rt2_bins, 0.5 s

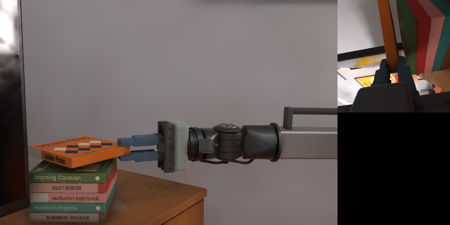R 635 786 114, 42 91 0, 0 0 -100, 17. Camera 76 1222 286, 70 -70 -14, -70 -71 1

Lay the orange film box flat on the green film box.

0 127 127 119 128 128 128 224
